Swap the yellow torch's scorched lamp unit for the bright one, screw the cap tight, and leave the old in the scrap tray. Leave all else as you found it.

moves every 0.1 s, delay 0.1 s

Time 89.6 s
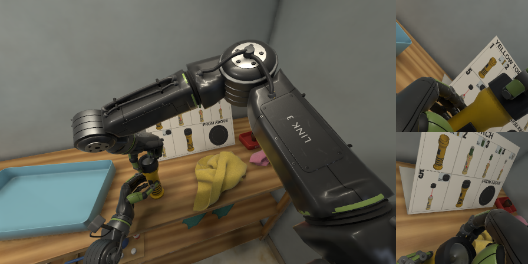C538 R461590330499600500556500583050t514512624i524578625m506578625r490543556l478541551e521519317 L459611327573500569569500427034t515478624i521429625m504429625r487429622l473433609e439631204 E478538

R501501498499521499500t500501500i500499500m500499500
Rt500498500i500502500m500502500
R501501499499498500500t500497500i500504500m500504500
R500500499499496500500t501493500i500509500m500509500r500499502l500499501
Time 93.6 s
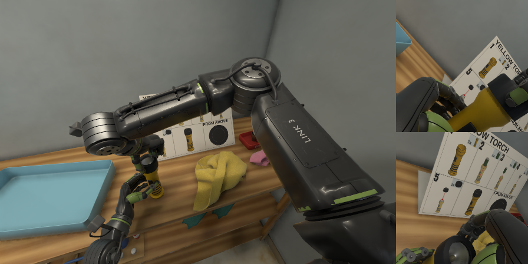C538 R461590329499600500529500596050t514513624i523579625m506578625r490541557l479540552e526526322 L459611327573500569569500427034t515478624i521429625m505429625r487429622l473433609e439631204 E478538

R500500499499544499500t502516498i500493500m500493499
R500500499500524500500t501504500i500498500m500498500r499500500l500500501
Rt500499500i500502500m500501500r500499500l500499501
R501501499499499500500t500497500i500504500m500504500
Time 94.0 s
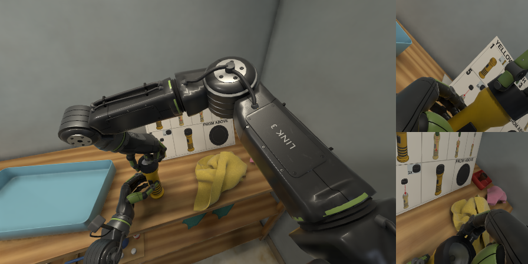C538 R461591329500600501577499564051t514513624i524580625m506578625r490542557l478541552e514525317 L460611327573500569569500427034t516478624i521429625m505429625r487429622l473433609e440631204 E478538

R501501498499497500500t501495500i500507500m500508500r500500501e500496498
R500500499499496500500t501488500i500511500m500515500r500500503l501499502
R500498499500495500500t501490500m501511500r500499503l501498503
R501499499500489500500t501495500i500505500m501505500r500499507l501499505e505490498
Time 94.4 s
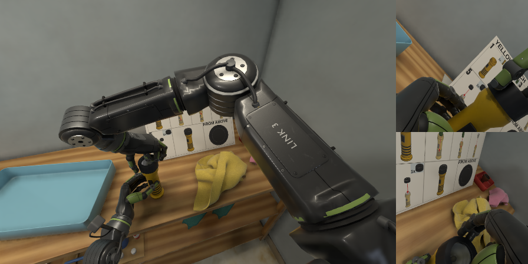C538 R461591329500600500574500567071t514504625i524589625m506590625r490541559l478540553e514524316 L459611327573500569569500427034t515478624i521429625m505429625r487429622l473433609e439631203 E478538

R501499499500484500500
R501498499500482500500
R501499499500482501500t500501500r500500502l500500502
R501499500500482501500
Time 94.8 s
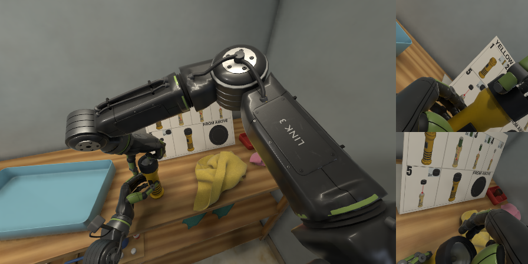C538 R461591329501600500560500580076t515501625i524592625m506592625r490540564l479539558e517520316 L459611327573500569569500427034t515478624i521429625m505429625r487429622l473433609e439631203 E478538

R501499500500477500500r500500501
R501499500500464500500l500500501
R501499500500451501500
R502498500500446501500t500507500i500496500m500496499l501500500
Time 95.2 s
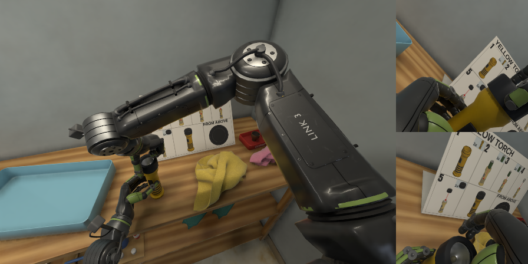C538 R461591329500600500515500599075t515502625i524592625m507592625r490540566l478539559e526519319 L459611327573500569569500427034t515478624i521429625m505429625r487429622l473433609e440631203 E478538

R502498500501445500500t500502500i500499500m500499500e551506511
R501499500501445500500t500509500i500495500m500495500r500500499l500500499
R500499500500447501500t500501500i500499500m500499500r500500501l500500501e546513506
R500499500499453501500t500509500i500495500m500495500r500500499l500500499e535508502
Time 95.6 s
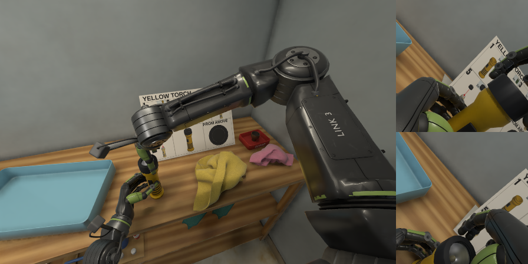C538 R461591329501600500438500578066t515507625i524588625m507588625r490540565l479539559e546522324 L459611327573500569569500427034t515478624i521429625m505429625r487429622l473433609e439631203 E478538

R500499500500459501500t500497500i500501500m500501500r500500501l500500501
R500498500500462501500t500503500i500495500m500495500
R500499499499463500500t500498500i500495500m500495500
R500499499500464500500t500498500i500495500e506528507
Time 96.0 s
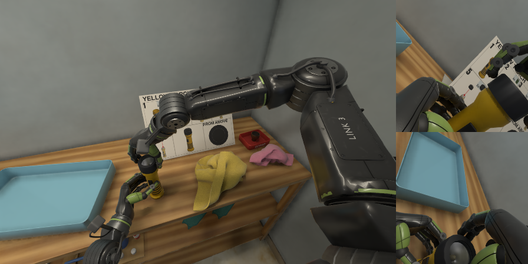C538 R461591329500600500404500528061t515509625i524585625m507585625r490540566l479539560e558527325 L459611327573500569569500427034t515478624i521429625m505429625r487429622l473433609e439631203 E478538

R500499499500467501500i500495500m500495500e502535508
R501499500500476501500i500495500m500495500e498532507
R501499500500487500500i500495500m500495500
R501499499500495500500t500501500i500499500m500499500
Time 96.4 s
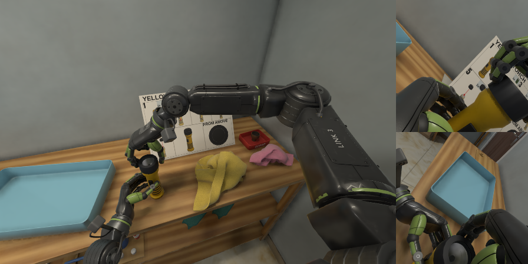C538 R460591329499600500401499488058t515507625i524580626m506579625r490540566l478539560e559540328 L459611327573500569569500427034t515478624i521430625m505429625r487429622l473433609e439631203 E478538

Rt500508500i500497500m500498500r500500498l500500499
Rt501516499i499493499m500494498r500500497l501500497
Rt501523497i499489498m500490497
R500499499500504500500t501519497i499488498r500500497l501501497
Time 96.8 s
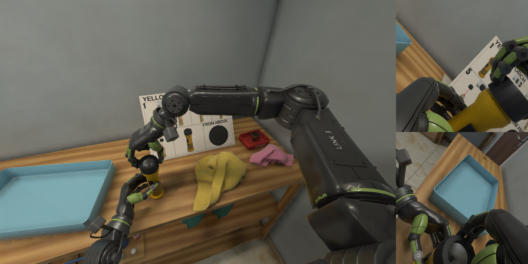C538 R461591329499600500401499485052t515512625i524580626m506578625r490540564l479539558e559541329 L459611327573500569569500427034t515478624i521430625m505429625r487429622l473433609e439631203 E478538

R500500499500518499500t502522496i499485498m500486497r500500497l501501497e504481496
R500500499501532499500
R501500499501537500500r500500497l500500498e499477495
R501500499500538500500r500500497l500500498e495492499
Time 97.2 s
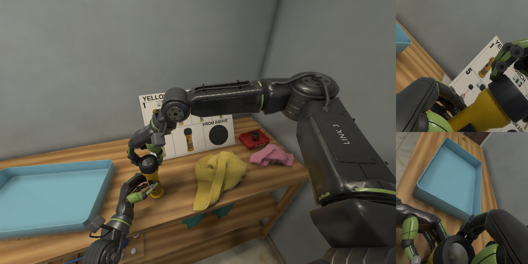C538 R460591329500600500401500516050t515512624i524579625m507577625r490540561l479540555e559534327 L459611327573500569569500427034t515478624i521430625m505429625r487429622l473433609e439631203 E478538

R500500500500539500500
R500500499500543500500t502523496m499488497r500501497l500501498
R500500498500547500500
R499500498500550500500
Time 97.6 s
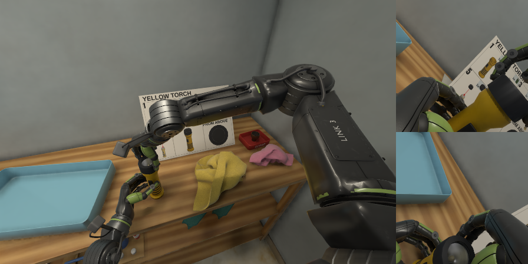C538 R461591329500600499428500569050t515512624i524578625m506576625r491541558l479540552e555530327 L459611327573500569569500427034t515478624i521430625m505429625r487429622l473433609e439631203 E478538

R499500498500551499500e453489495 Lm499513495l501501500
R499500499500551499500r499501499l500501499
R500501498500550499500
R500501498500550499500e454500489
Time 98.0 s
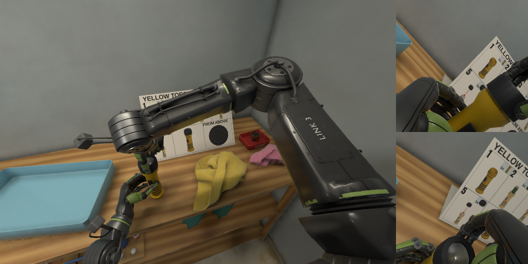C538 R461591329499600499495501600050t514511624i524578625m506576625r490541557l478541551e537526325 L459611327573500569569500427034t515478624i521429625m503429625r487429622l473433609e439631203 E478538

R500501498500549499500t503524496i499488498m500490498r500502499e457499487
R499501498500539499500e467494486
R499501498500526499500e478492488
R500501499500519500500
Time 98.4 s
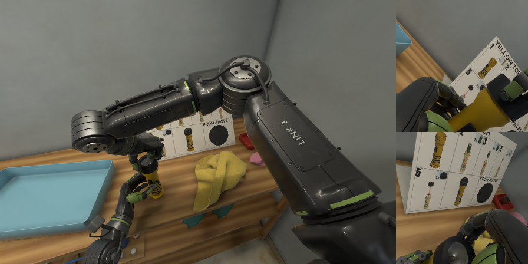C538 R461591329500600500551500586050t514512624i524578625m506576625r490543556l478542551e521525320 L459611327573500569569500427034t515478624i520429625m503429625r487429622l473433609e439631204 E478538

R500501499500517500500
R501499500500494500500 L501499500
hold
hold
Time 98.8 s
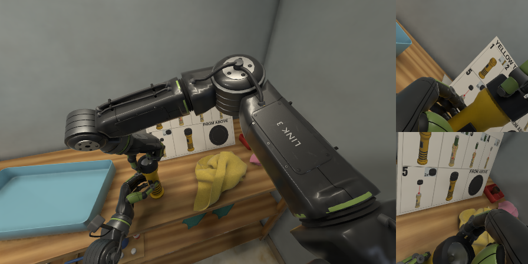C538 R461591329501600501559499581050t515512624i524578625m506576625r490543556l478542551e518524318 L459611327573500569569500427034t515478624i520429625m503429625r487429622l473433609e439631204 E478538

hold
hold
R500499499499496500500t501513499i499493499m500494499 Lm501513495r501506499l499500500
R500499499499489501500t500501500i500499500m500499500
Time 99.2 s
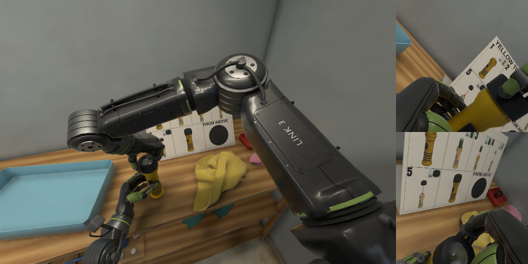C538 R461591329501600501558499582050t515512624i524578625m506576625r490543556l478542551e519524319 L459611327573500569569500427034t515478624i520429625m503429625r487429622l473433609e439631204 E478538

R500499499499474501500t500498500i500502500m500502500
R500500499500459501500t500496500i500504500m500504500e531493508
R500499499500451501500t500492500i500510500m500512500r500499502l500499501
R501498500500450501500t500498500i500503500m500505500r500498504l500499503
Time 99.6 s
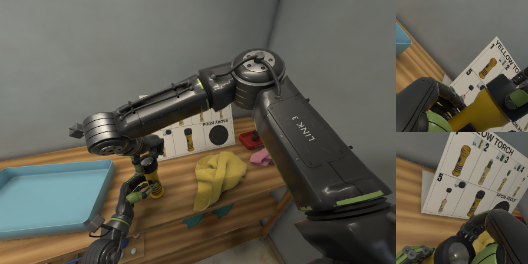C538 R461591329500600499516501599057t515509624i524581625m506580625r490543556l478542551e526522321 L459611327573500569569500427034t515478624i520430625m503429625r488429622l472433609e439631204 E478538

R501498500500450501500t500497500i500505500m500508500r500499504e546504509
R501499499501450501500t499500500m500503500r500497504l500499502
R501499499501450501500t500499500r500499505l501499505 L500499499
R501499499500451500500r500499505e539514504
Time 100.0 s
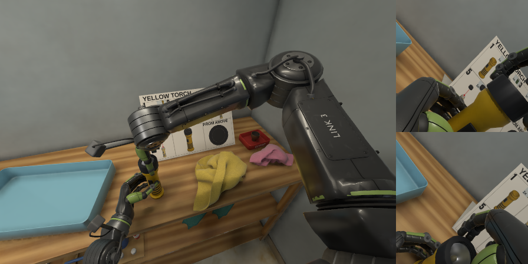C538 R460591329500600500452500588068t515505624i524587625m506588625r490541560l478540554e545524325 L459611327573500569569500427034t515478624i520430625m503429625r488429622l472433609e439631203 E478538

R501499500500455500500t500501500e528506500
R500499500500460501500r500500502l500500502
R500498500499462501500t500505500i500495500m501495500r500500502
R500499500499463500500t500505500
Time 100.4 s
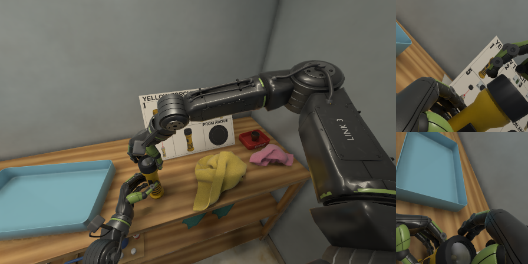C538 R460591328500600500405500532068t515505624i524588625m506588625r490540565l479539559e558528326 L459611327573500569569500427034t515478624i520430625m503429625r488429622l472433609e439631203 E478538

R500498500500463501500t500505500i500495500m500495500e500535508
R500499499500469501500t500505500i500495500m500495500e498536507
R501500499500481501500t500504500i500495500m500495500
R500499499500501500500t500504500i500495500m500495500e500508501
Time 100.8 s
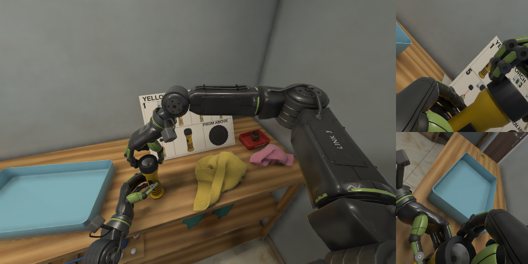C538 R460591328499600499401499485055t515511624i524581625m506582625r490540566l478539559e559541328 L459610327573500569569500427034t515478624i521430625m503429625r488429622l472433609e439630203 E478538

R500499499500523499500t500504500i500498500m500498500e506490498
R500500500500536499500t501513499i499495500m500495499r500500497l501500498
R501499499500539500500t502522497i499491499m500491498e500483497
R500500499500540500500t502523496i499489498m499489497r500500497l501500497
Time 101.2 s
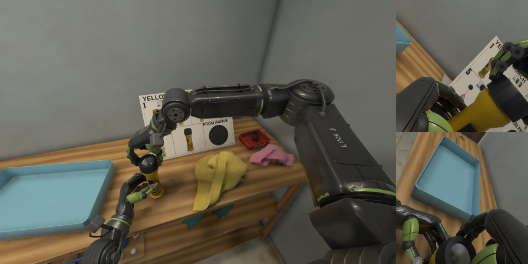C538 R460591329500600499401500512053t515512624i524580626m506581626r490540566l479539559e560538328 L459611327573500569569500427034t515478624i521429625m503429625r488429622l472433609e439631203 E478538

R500500500500542500500t502524496i499486498m499487497r500500497
R500500499500546499500r500500497l500500498
R500500499500550499500r500500497l500500498
R499500499500552500500r500500497l500500498
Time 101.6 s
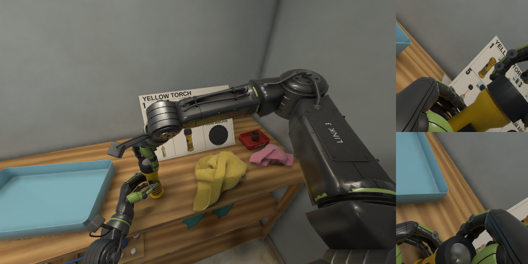C538 R461591329500600499433501574051t515513624i524580625m506580625r490540561l479540555e554533327 L459611327573500569569500427034t515478624i521430625m503429625r488429622l472433609e439631204 E478538

R500500498500554500500
R500500498500554499500r500501497l500501498e449494492
R500500498500553499500
R500500498500553499500e455497487
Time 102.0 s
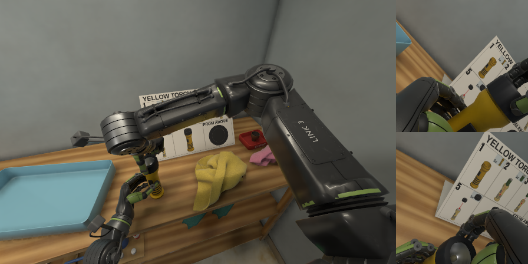C538 R460591329499600499506501600051t515513624i524579625m506579625r490540558l479540553e534530326 L459611327573500569569500427034t515478624i521430625m503429625r488429622l472433609e439631203 E478538

R501500498499554499500r499501499l500501498
R501500498499554499500e464508488
R500500499499547499500t500517497i499491499m500492498r500501499l500500499e471507489
R500500499t500505500i500497500m500498500r501500500l500500501
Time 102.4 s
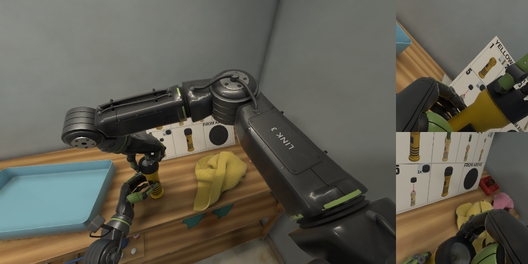C538 R461591329500600500576500566051t516513625i524579625m506579625r490541557l478541551e517531320 L459611327573500569569500427034t514478624i521430625m503429625r488429622l472433609e439631203 E478538

R501500499500498500500t500499500i500501500m500501500r501499501e500489496
R501500499500473501500t500497500i500504500m500503500l500500501e512471496
R501500499500457501500t499495500i500505500m500506500
R502499500500451501500t499488500i500512500m500513500r499500503l501499503e532483507 Lt504459484r500507498l501501500
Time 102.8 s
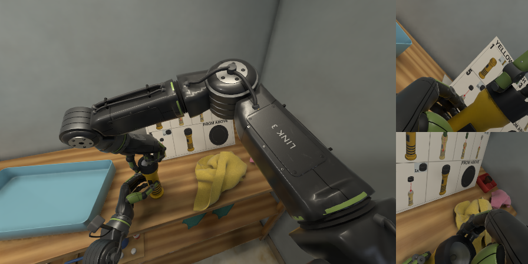C538 R460591329500600500566500575056t516511625i524582625m506582625r491541558l478541552e515526318 L459611327573500569569500427034t515478624i521430625m503429625r488429622l472433609e439631203 E478538

R502499500500449501500t499491500i500510500m500510500r499499504l500499503
R501497500501449501500t500495500i499506500m500506500l500500504
R500497500501450501500t500501500i499499500m500499500r500500506l500499505
R501498500500450501500t500508500i499495500m500495500r500501504l501499503
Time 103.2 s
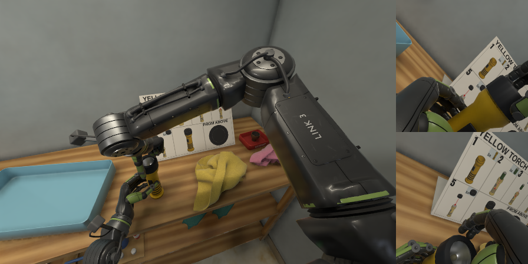C538 R460591329500600500497500600076t515501625i524592625m506592625r490540562l478540556e530521322 L459611327573500569569500427034t515478624i521430625m503429625r487429622l473433609e439631203 E478538

R501499500500450501500t500504500i500496500m500496500r500501504l501499503
R501499500500450501500t500508500i500496500m500496500r500500501l501500500e545512506
R501499500500451501500t500501500i500499500m500499500l500500501
R500499500500455501500t500498500i500501500m500501500e530509501
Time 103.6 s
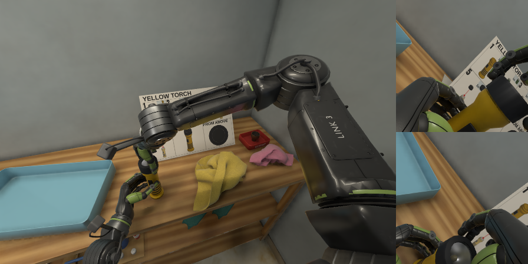C538 R460591328501600500436501577066t515507625i523588625m506588625r490540566l479539559e550526325 L459611327573500569569500427034t515478624i521430625m503429625r487429622l473433609e439631203 E478538

R500499500500460501500i500501500m500501500
R500498500500463501500t500503500i500495500m500495500
R500498499499463500500t500503500i500496500m500495500
R500498499500463500500i500496500m500495500e501533507
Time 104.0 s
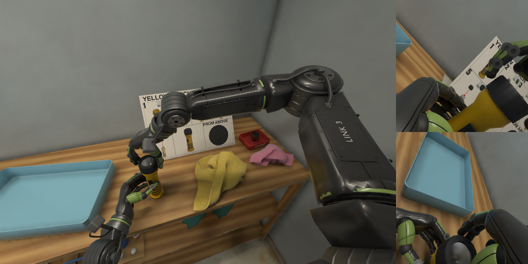C538 R461591328500600500402500519063t515508625i523585626m506586625r490540566l478539560e559531326 L459611327573500569569500427034t515478624i521430625m503429625r487429622l473433609e439631203 E478538

R500498500500470501500t500503500i500495500m500495500e498536507 Lm501513496r500506499l499501500
R501499500500481501500m500495500
R501499499500501500500t500503500i500495500m500495500
R500500499500523499500t500503500i501500500m501500500
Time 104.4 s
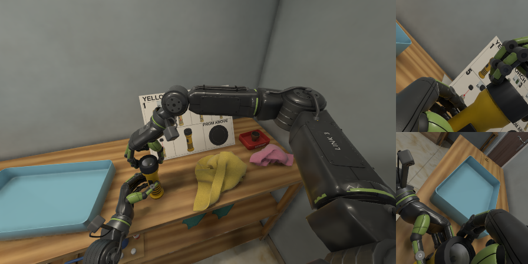C538 R460591328500600499401499484055t515511625i523581626m506580625r490540566l478539560e559543328 L459611327573500569569500427034t515478624i521430625m504429625r487429622l472433609e439631203 E478538

R500500499500536499500t501504500i500498500m500498500
R500500499501539500500t501513498i499494499m500493498r500500498l501500498
R500500499501539500500t502521497i499489499m499488497r500500497
R500500499500540500500t502522496i499488498m500488497l501500497
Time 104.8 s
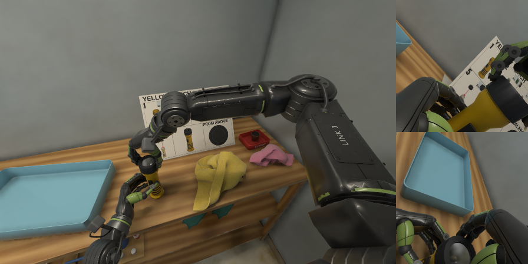C538 R460591329500600500406500533052t515513624i524580625m506580625r490540565l479539559e559535328 L459611327573500569569500427034t515478624i521430625m504429625r487429622l472433609e439631203 E478538

R500500499500545500500t502523496i499486498m500486497r500500497e475483498
R500500499500550500500r500500497l501500497
R500500498500552500500
R500500498500553500500m500488497r500500497l500500498e451489493
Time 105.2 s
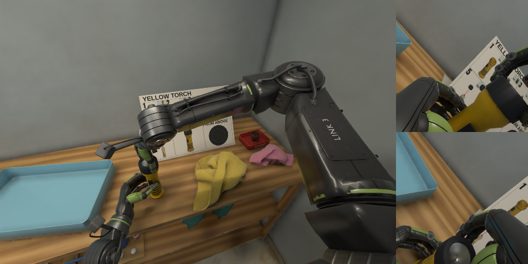C538 R460591329500600500440500580051t515513624i524579625m506578625r490540562l479539556e549529327 L459611327573500569569500427034t515478624i521430625m504429625r487429622l472433609e439631203 E478538

R500500498499553499500t502524496l500500498
R500500498499553499500
R500500498499554499500r500501498l500501498e454504489
R500500498499554499500
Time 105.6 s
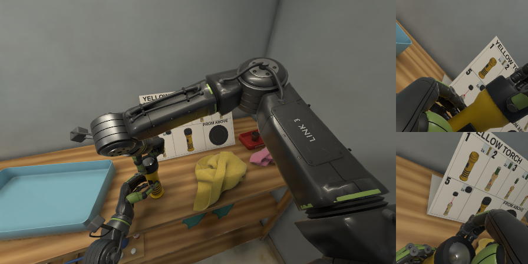C538 R461591329499600500523500597051t515513624i524579625m506578625r490540559l479539553e530526323 L459611327573500569569500427034t515478624i521430625m504429625r487429622l472433609e439631203 E478538

R500500497499554499500
R500501497499549499500t501518497i499491499m500491498
R500500498499527499500t500506500i500497500m500497500
R501500498499501500500t500499500i500501500m500501500e498494497
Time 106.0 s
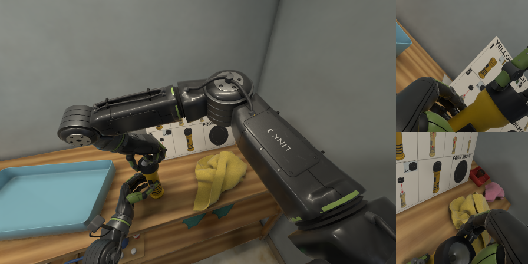C538 R461591329500600501582500557051t515512624i524579625m506578625r490541558l479540552e514531319 L459611327573500569569500427034t515478624i521430625m504429625r487429622l472433609e439631204 E478538

R501500498499476501500t500497500i500503500m500503500e510474496
R501500499500458501500t500495500i500505500m500505500e521471499
R501499500500451501500t500488500i500513500m500514500r500499504l500500503
R501499500500450501500t500492500m500512500l500499503
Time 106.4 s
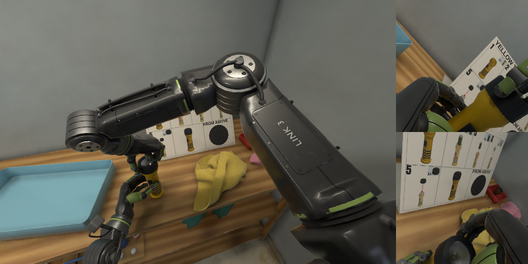C538 R461591329500600500553500585060t515508624i524583625m506582625r490541558l479540552e518523318 L459610327573500569569500427034t515478624i521430625m504429625r487429622l472433609e440631204 E478538

R501498500500450501500i499507500m500507500
R501498500500451500500t500501500i499500500m500499500r500501506l500499505
R501499500501451500500t500507500i499495500m500494500r500501504 Lt504459483r501507498l501500500
R501499500500450501500t500504500m500497500r500501504e547509509
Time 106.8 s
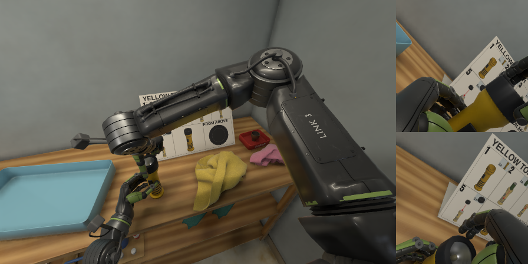C538 R460591329501600499481501598074t515502624i524592625m506591625r491540564l478539557e534522323 L459610327573500569569500427034t515478624i521430625m504429625r487429622l472433609e439631204 E478538

R501499500500450501500t500508500m500497500r499500500
R501499500500451501500t499499500m500501500r499500501e541513504
R501499499500455501500e531509501
R500498500500459501500m500501500
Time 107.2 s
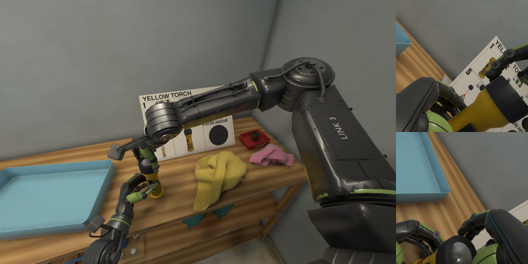C538 R460591328501600500420501560066t515508625i523588625m506588625r490540566l478539559e553527326 L459611327573500569569500427034t515478624i521430625m504429625r487429622l473433609e439631203 E478538

R500498500499461500500t500504500i500495500m500495500
R500499499499463500500t500504500
R500498500500463501500t500504500i500495500m500495500e502533507
R500499499500470501500t500504500i500495500m500495500e498536507
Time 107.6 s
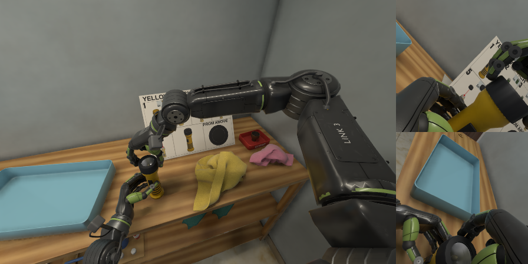C538 R460591328500600500400500507060t515509625i523584625m506584625r490540566l478539559e559533327 L459611327573500569569500427034t515478624i521430625m504429625r487429622l473433609e439631203 E478538

R501500499500482501500t500504500i500495500m500495500
R500499499500491500500t500504500i501495500m500495500
R500498499500497500500t500501500i500499500m500499500
R500499499t500510499i500496500m500496499r500500498l501500499
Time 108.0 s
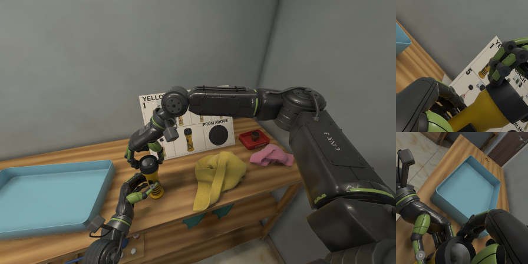C538 R460591328500600500401500483054t515511625i524580625m506580625r490540566l478539559e559543329 L459611327573500569569500427034t515478624i521430625m504429625r487429622l473433609e439631203 E478538

Rt501520497i499492499m500492498r500500497l501500497
Rt501524496i499489498m500489497
Rt501522496r500500497 Ll499501500
R500499499500502500500t502530493i499483497m500484496r500500497l501501498
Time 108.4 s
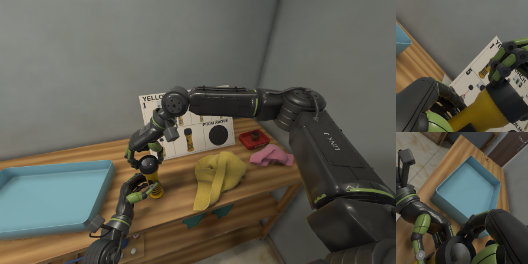C538 R460591328500600500401499483051t515514624i524580625m506580625r490540563l479539557e559543329 L459611327573500569569500427034t515478624i521430625m504429625r487429622l473433609e439631203 E478538

R500499499500509500500t503534492i498481497m499482496l501501498
R500499499500517499500i498481497r500500497l500501498
R501499499500523499500t503534491l500500498
R500499499501526500500t503535491r500501497l500500498
